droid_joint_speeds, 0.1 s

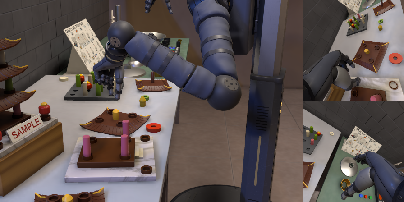R joints 95 84 -74 131 -102 79 -135, 438 -319 316, 0 0 -100, 100 5 0, 96, tips 15 -12 123, 21 106 124, 4 106 125, -13 107 122, -28 104 102. L joints -32 42 57 123 88 -94 -40, 292 444 162, -2 -1 -100, -78 63 1, 19, tips 15 -23 124, 15 -71 126, 7 -43 73, -10 -40 65, -21 -39 58. Torso joints 673. Base. Camera -232 1452 540, 35 -87 -34, -93 -37 0

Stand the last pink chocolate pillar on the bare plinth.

[0.00, -0.01, 0.00, -0.01, 0.00, 0.00, 0.00, 0.00, 0.000, 0.000, 0.000, 0.000, 0.000, 0.000, 0.000, 0.000, 0.000, 0.000, 0.000, 0.000, 0.000, 0.000, 0.000, 0.47, 0.57, -0.83, 0.01, 0.01, 0.30, 0.55, 0.80, 0.000, 0.000, 0.000, 0.000, 0.000, 0.000, 0.000, 0.000, 0.000, 0.000, 0.000, 0.000, 0.000, 0.000, 0.000, 0.000, 0.000, 0.000, 0.00]
